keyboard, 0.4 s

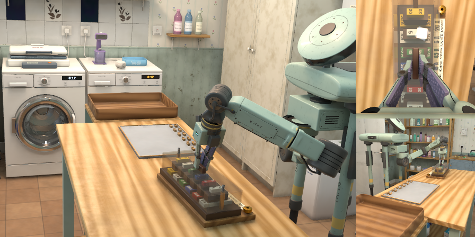R 108 581 1465, -13 95 27, 92 1 40, 14. Base. Camera 708, 2 28 96, 100 -6 0

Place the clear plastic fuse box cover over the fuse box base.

> a4 x6
